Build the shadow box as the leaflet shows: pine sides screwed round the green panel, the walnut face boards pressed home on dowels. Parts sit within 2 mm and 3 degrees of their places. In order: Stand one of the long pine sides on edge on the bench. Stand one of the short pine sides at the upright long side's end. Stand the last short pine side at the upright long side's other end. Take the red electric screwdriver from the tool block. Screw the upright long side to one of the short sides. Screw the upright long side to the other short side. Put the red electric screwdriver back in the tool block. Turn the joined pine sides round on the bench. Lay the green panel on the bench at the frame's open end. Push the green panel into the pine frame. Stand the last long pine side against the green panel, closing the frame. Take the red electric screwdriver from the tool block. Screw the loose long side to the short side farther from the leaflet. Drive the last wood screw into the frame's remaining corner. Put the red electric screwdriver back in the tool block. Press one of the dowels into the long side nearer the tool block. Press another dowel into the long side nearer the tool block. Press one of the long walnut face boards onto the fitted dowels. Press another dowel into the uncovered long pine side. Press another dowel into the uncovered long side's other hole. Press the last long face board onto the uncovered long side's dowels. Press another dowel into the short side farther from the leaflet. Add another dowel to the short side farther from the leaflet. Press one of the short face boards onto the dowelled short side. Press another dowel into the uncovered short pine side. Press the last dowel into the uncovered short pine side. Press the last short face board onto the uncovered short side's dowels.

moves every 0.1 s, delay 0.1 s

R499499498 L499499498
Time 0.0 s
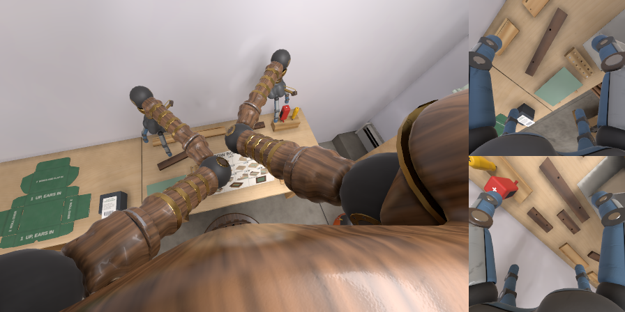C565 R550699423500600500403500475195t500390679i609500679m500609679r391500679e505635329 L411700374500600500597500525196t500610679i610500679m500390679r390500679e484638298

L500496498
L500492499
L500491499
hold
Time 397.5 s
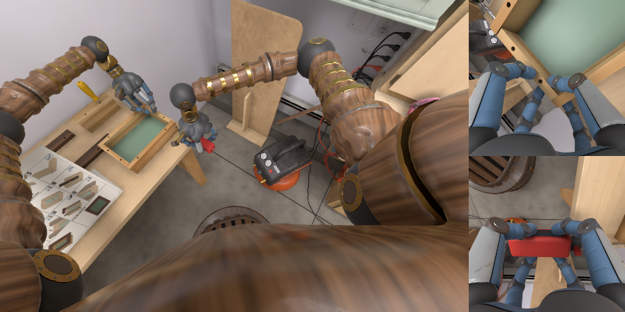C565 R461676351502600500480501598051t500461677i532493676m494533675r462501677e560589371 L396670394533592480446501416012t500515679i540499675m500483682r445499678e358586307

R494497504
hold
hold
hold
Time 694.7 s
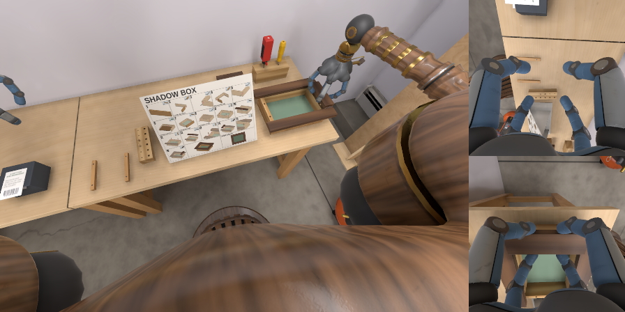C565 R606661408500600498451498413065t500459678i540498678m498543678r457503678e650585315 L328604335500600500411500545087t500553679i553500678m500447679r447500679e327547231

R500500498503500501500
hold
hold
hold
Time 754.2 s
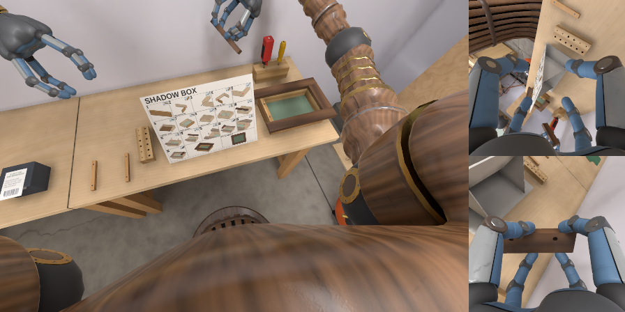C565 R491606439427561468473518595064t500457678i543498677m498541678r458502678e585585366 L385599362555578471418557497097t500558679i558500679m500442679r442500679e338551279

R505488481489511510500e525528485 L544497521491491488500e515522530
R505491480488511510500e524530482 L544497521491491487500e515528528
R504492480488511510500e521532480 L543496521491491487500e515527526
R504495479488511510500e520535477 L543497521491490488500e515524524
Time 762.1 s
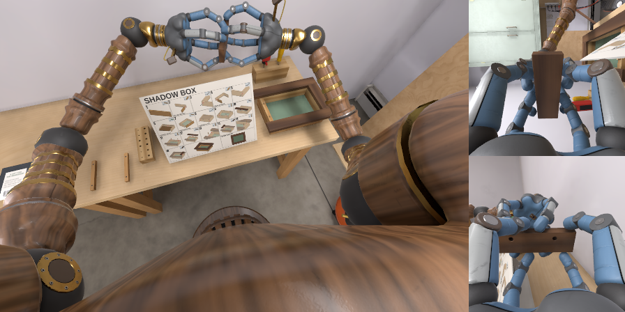C565 R495593407400500509506571570086t500447678i554500679m500553678r447500679e610640319 L490593398600507493491572432065t500546678i539498678m503462678r456503678e377612310

R508499498
R518498497 Li485511494m492517493r515489495
R528498496
R536499495
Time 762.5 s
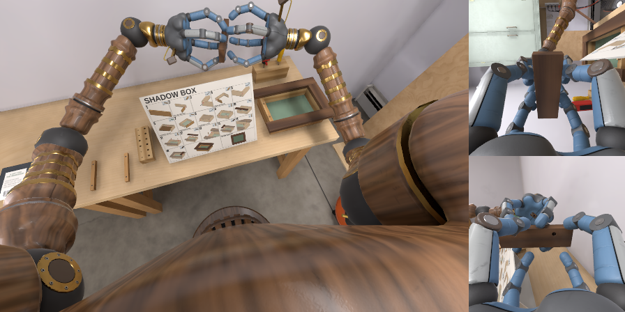C565 R503593406400500509506571570087t500447678i554500679m500553678r447500679e612640315 L490593398600507493491572432065t500546678i539498678m503462678r456503678e377612310

R542499495e513498487 Li485512493m491517493r515488494
R533499496
R515499497
hold
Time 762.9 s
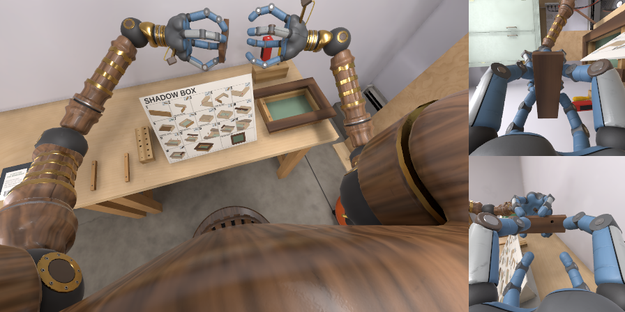C565 R516594405400499509506571570087t500447678i554500679m500553678r447500679e616641311 L490593398600507493491572432065t500546678i540498678m503462678r456502678e376612310

R498499499
hold
Lm489517493
R502499498 L502499498500500501500
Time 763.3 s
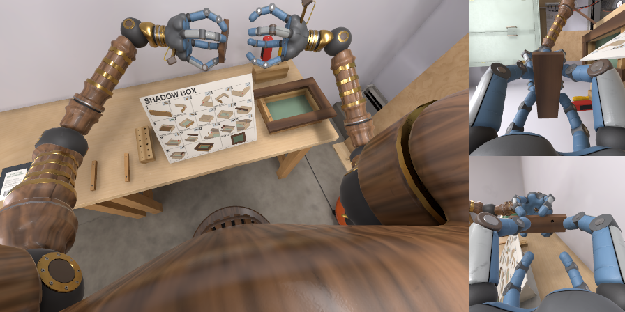C565 R516594405400500509506571570087t500447678i554500679m500553678r447500679e616641310 L490593398600507493491572432065t500546678i540498678m503462678r456502678e377612310

R512499498501500499500 L510499499500499505500
R525499496500500498500 L519499499499498509500
R537499494500500495500 L529500499499497513500e499470516
R545499493500499492500 L537501499499497517500e501457522
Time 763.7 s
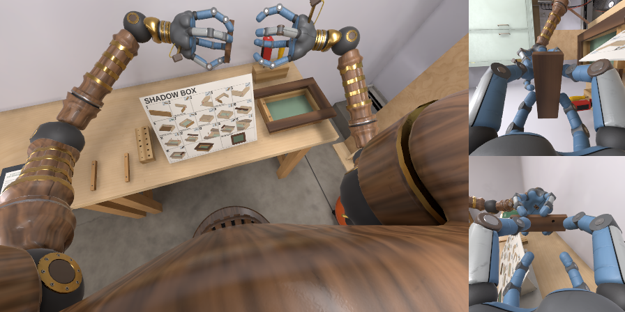C565 R526594404400503509509571570087t500447678i554500679m500553678r447500679e621639307 L498594398598519496483570430065t500546678i539498678m502462678r456502678e376604314

R548499493499499488500 L539500499498496518500e506452525
R548499492498499486500 L538500500498496518500e512450526
R547499491498499485500 L537501499499496519500e517447526
R547499492499498484500 L535502499499496519500i485512494m488517493r516487494e522445525
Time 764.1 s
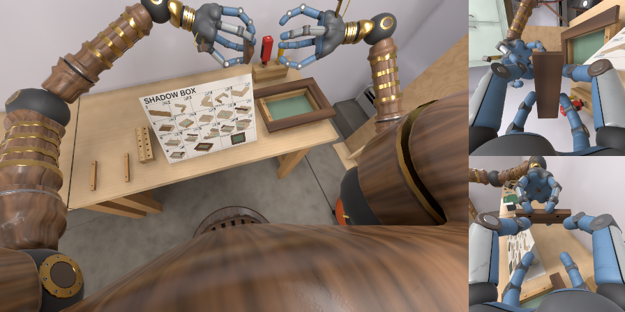C565 R545595401402520508520570569087t500447678i554500679m500553678r447500679e630631305 L513596399591542499470562428065t500546678i539498678m502462678r456502678e378588322

R548499492499498484500 L533504498499496518500e527448523
R547499492499499484500 L530506497498496518500e532450521
R547499492499499484500 L527508495498496518500e535452518
R547499491499498484500 L525510495499496518500
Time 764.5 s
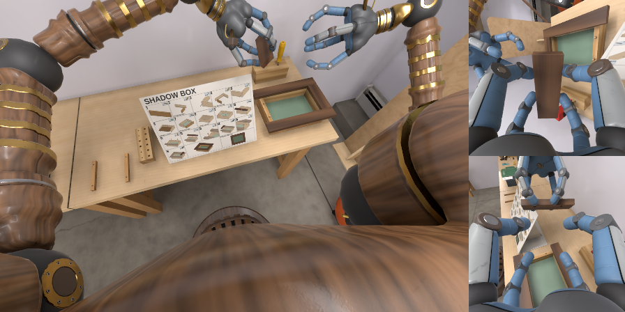C565 R567596398409542506535564568087t500447678i554500679m500553678r447500679e642617302 L527600398576565502459550424065t500546678i539498678m502462678r456502678e389566332

R547500491498499484500e521465497 L522512494499496518500
R546499492498499484500e519465497 L520513493499496518500
R546499492499499484500e516466497 L518514493499496519500
R545499492499499485500e513468497 L517515493498496519500
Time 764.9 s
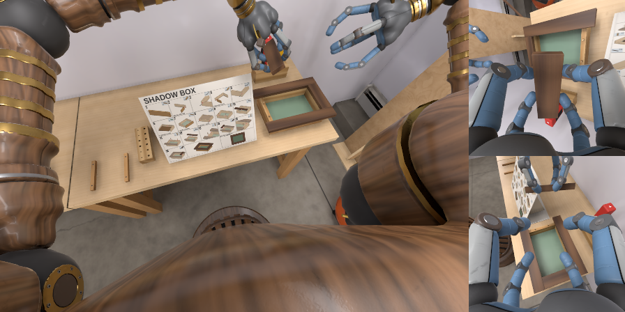C565 R591597394423564503549555567087t500447678i554500679m500553678r447500679e653598299 L537607396552586505451534420065t500546678i539498678m502462678r456502678e410544338

R538500493499499487500 L517517492498496518500
R529499495499499490500 L517519492499497518500
R514499497499499494500 L515524491499497518500e557491503
R503499498 L512529491499496518500
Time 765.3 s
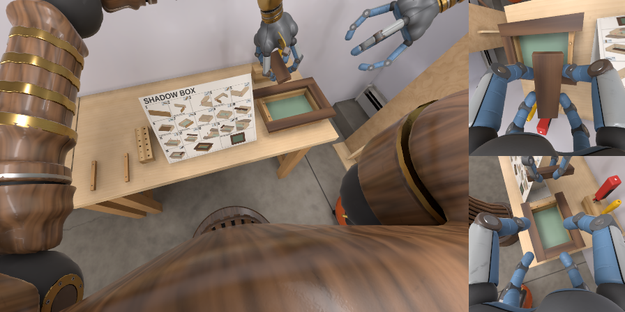C565 R605597392433574501556549567087t500447678i554500679m500553678r447500679e656590297 L543617393526596504448517417065t500546678i539498678m502461678r456502678e433538340

R498499498500500499500 L507538489499496517500
R498499499 L502545488499497516500e547517501
L497546489499498514500e538520500
L495541490500498510500e527519500
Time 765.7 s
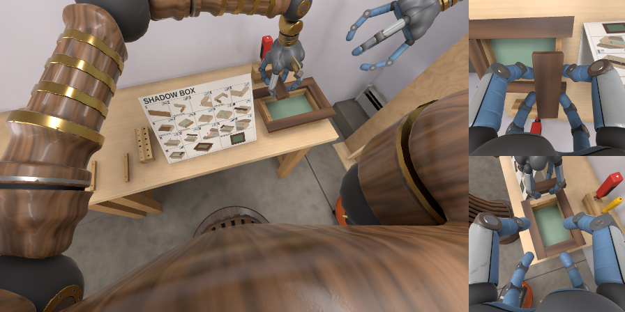C565 R604597392434575501556549567087t500447678i554500679m500553678r447500679e655590297 L544636389502600502449503414065t500546678i540498678m502461678r456502678e451543340

L492536491500499506500e513517500
L489531493e504517502
L488527495e496515502
L488523495
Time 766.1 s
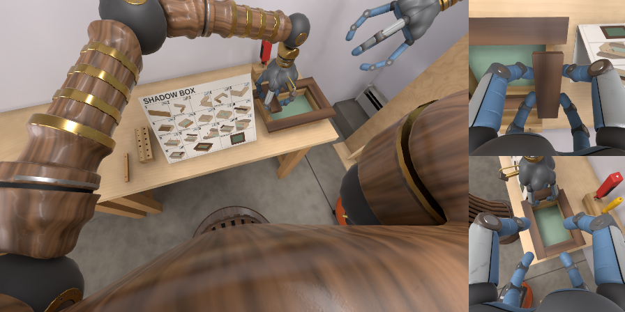C565 R604597392434575501556549567087t500447678i554500679m500553678r447500679e655590297 L540651387496600502450500413065t500546678i540498678m502461678r456502678e452549341

L490517496
R500499498 L493513497
L496506498
hold
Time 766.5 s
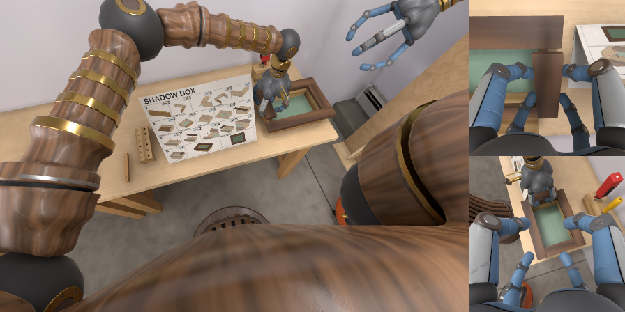C565 R604597392434575501556549567087t500447678i554500679m500553678r447500679e656590297 L537658386497600502450500413065t500546678i540498678m502461678r456502678e449552342

L499498499
hold
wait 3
R498498499
hold
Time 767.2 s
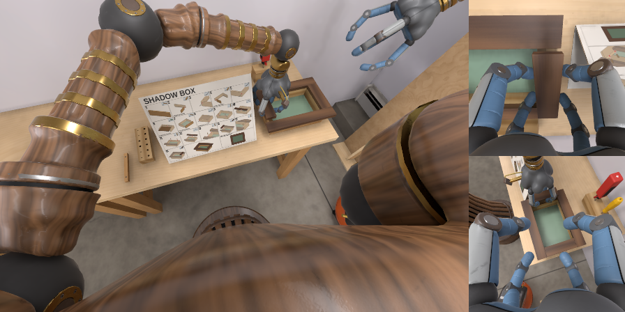C565 R604597392434575501556549567087t500447678i554500679m500553678r447500679e655590297 L537658386497600502450500413065t500546678i540498678m502461678r456502678e449552342

hold
R499499498
hold
L499499498
L499500498501499500500
L499502498502499501500
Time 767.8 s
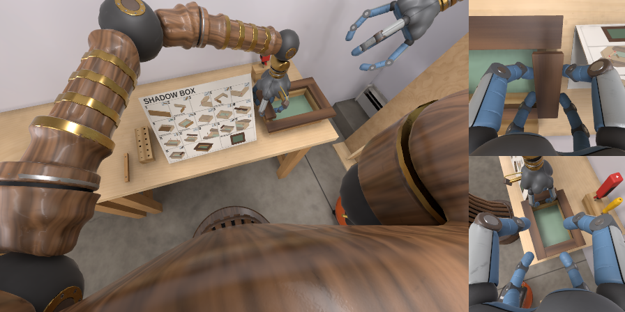C565 R604597392434575501556549567087t500447678i554500679m500553678r447500679e655590297 L537658386497600502450500413065t500546678i540498678m502461678r456502678e449552342

L500502498503500501500
L500503498503500500500
L499503498
L498503498
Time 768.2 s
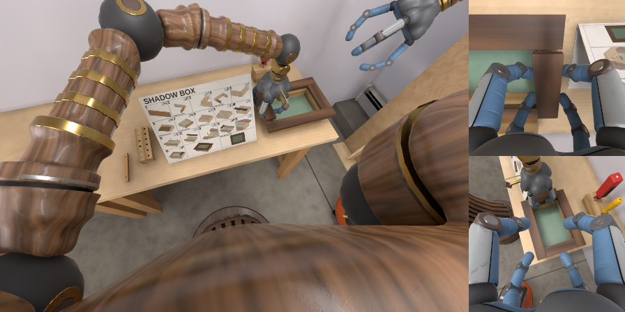C565 R604597392434575501556549567087t500447678i554500679m500553678r447500679e655590297 L537660386496600506451503413065t500546678i540498678m502461678r456502678e449552342

L499502498
L500501498
L500500497
L499499497499500500500
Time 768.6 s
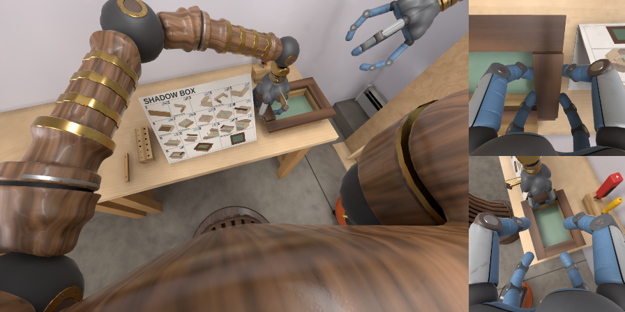C565 R604597392434575501556549567087t500447678i554500679m500553678r447500679e655590297 L537661385496600506451503413065t500546678i539498678m502461678r456502678e449553342

L499499498497500500500t501487495r515488494
L499500498497500499500
L500500498498500499500
L500499498498500499500
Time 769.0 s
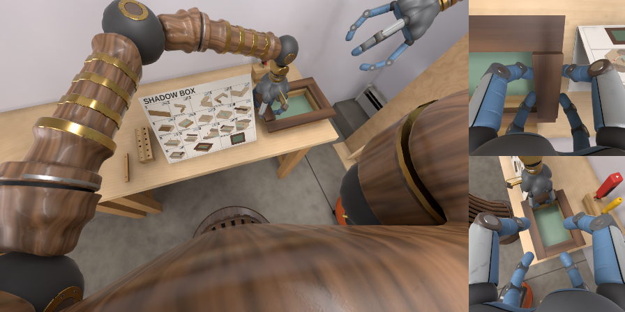C565 R604597392434575501556549567087t500447678i554500679m500553678r447500679e655590297 L537661385497600502451500413065t500545678i540498678m502461678r456502678e449554342

hold
hold
L499499499
hold
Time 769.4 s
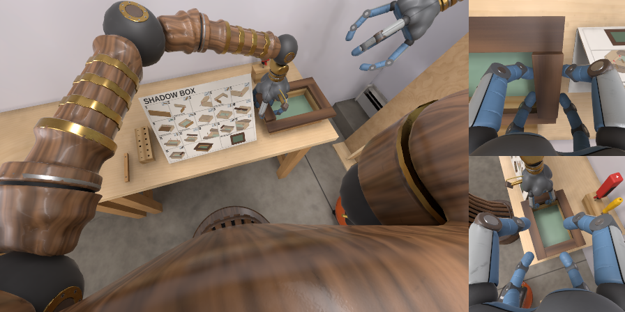C565 R604597392434575501556549567087t500447678i554500679m500553678r447500679e655590297 L537661385497600501451499413065t500545678i540498678m502461678r456502678e449555342

hold
L499500499500500501500
L499502499e509501499
L500503498
L500502498
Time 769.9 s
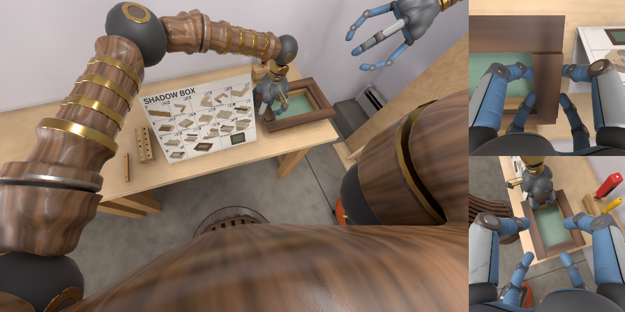C565 R604598392434575501556549567087t500447678i554500679m500553678r447500679e655590297 L537662385496600501451499413065t500545678i540498678m502461678r456502678e450555342

L499503498
L499503498
L499502498
L499502498
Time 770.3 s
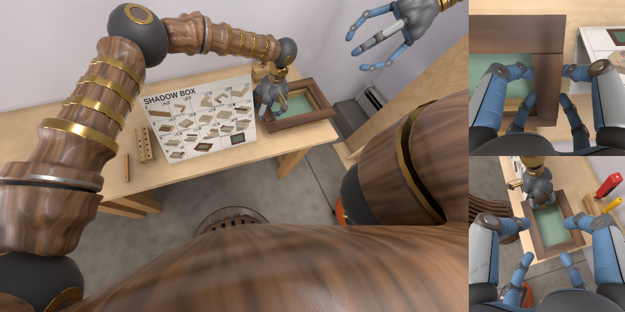C565 R604598392434575501556549567087t500447678i554500679m500553678r447500679e655590297 L537664385496600501451499413065t500545678i540498678m502461678r456502678e451556342

hold
hold
L498500499499500499500t501493498i492504497m496509497r508496498
L496499499498499497500t500500501i499500500m500501500r501500500
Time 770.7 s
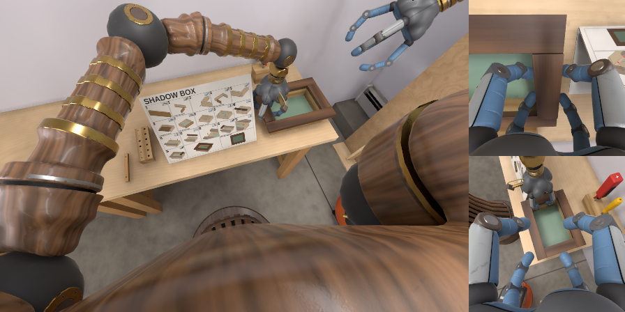C565 R604598392434575501556549567087t500447678i554500679m500553678r447500679e655590298 L537664385497600501451500413065t500546678i540498678m503461678r456502678e450556342

Lt500501500i501500500m500499500r499500500
L497498499t500502500i501501500m499499500r498499500
L498495498t500502499i501501499m498498500r497499500
L499493499500500500500t500503500i502502500m498498500r497500500
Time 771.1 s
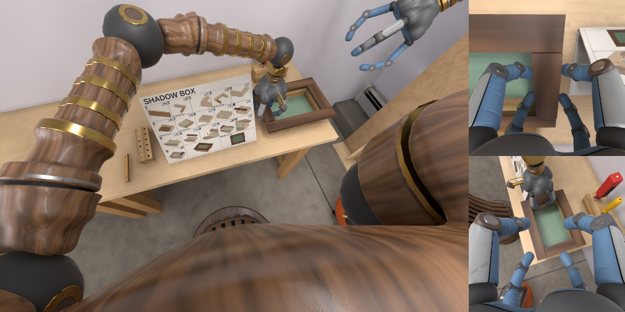C565 R604598392434575501556549567087t500447678i554500679m500553678r447500679e655590297 L536663385499600500451499413071t500548678i543497678m504458679r454502678e448556342

L498488502t500505500i510503500m496489500r494499500
L499484506i511503500m496487499
L505486508t500502500m497490500r496498501
L512490508i503501500m499497500
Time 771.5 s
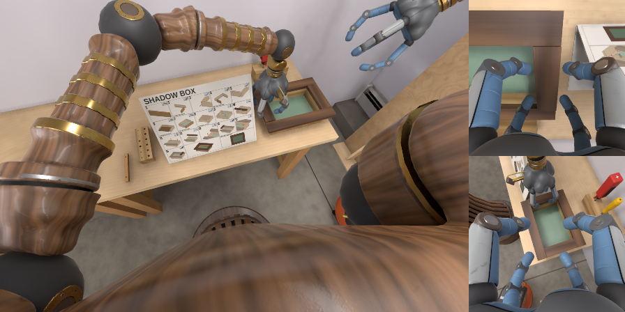C565 R604598392434575501556548567087t500447678i554500679m500553678r447500679e656590297 L537658388499600500451499413087t500553678i553500678m500446678r449501678e449555342

L518494507i500500501e527506497
L520498506r499500500e529508496
L517500504i499500500e525508496
L511502502
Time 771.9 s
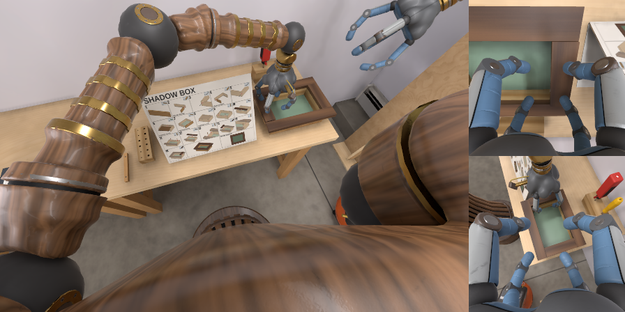C565 R604597392434575501556549567087t500447678i554500679m500553678r447500679e655590297 L545657391499600499451499413087t500553678i553500679m500447678r447500679e458556341

L504504500
L500506499
L500508499
L501510499
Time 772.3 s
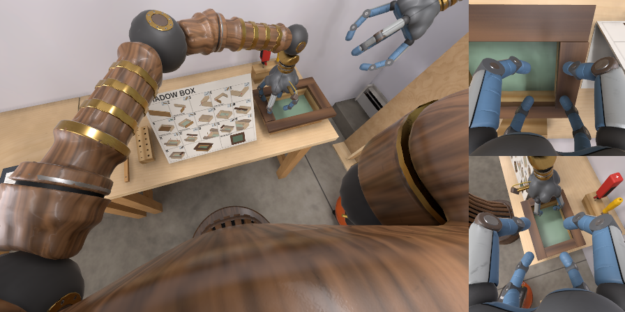C565 R604597392434575501556548567087t500447678i554500679m500553678r447500679e656590298 L546659392499600500451499413087t500553678i553500679m500447678r447501678e461558340

L502513499
L503515499t500498500i496500499m500504500r503499500
L504517499t500492499i489500498m500511498r510499499
L504519499t500487497i482500495m500517495r518499496
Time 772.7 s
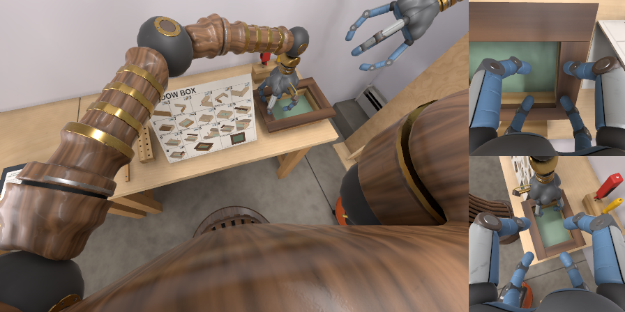C565 R604597393434575501556548567087t500447678i554500679m500553678r447500679e656590299 L547661393496600499451497413083t500553678i548500678m500451678r448502677e464561340

L504519499t500486497i484500495m500515495r519498496
L504519499t500490498i494500498m500506498r513499498
Lt500498500i505500502m500495502r507498500
Lt500500501i510500503m500490503r504498501
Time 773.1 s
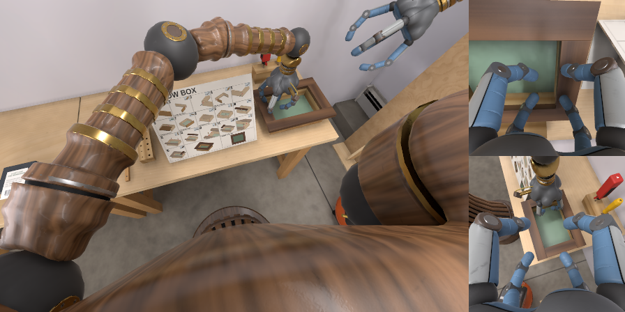C565 R604597393434575501556548567087t500447678i554500679m500553678r447500679e656590299 L547661394495600499452496412065t500548676i535500674m500463674r451502676e466562340

Li509500503m500491503r503498501
Lt500501502i507500502m500493502r502497502
L504518497t500502502i505500501m500495501r500497502
L504519497i504500501m500496501r499497502
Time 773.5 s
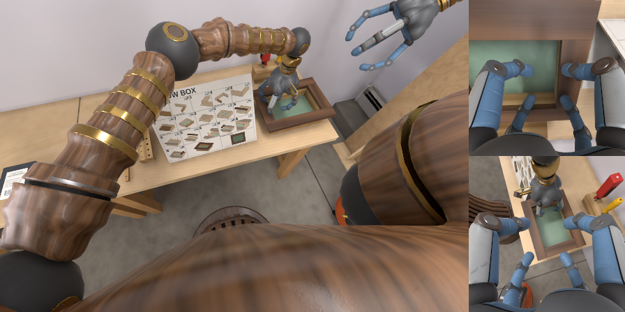C565 R604597393434575501556548567087t500447678i554500679m500553678r447500679e656590299 L548661394495600498451496413078t500549677i547500678m500452678r450503676e467562340

L504520496t500502502i503500501m500497501
L503522496
L503523496t500501502i499500500m500501500r501496502
hold
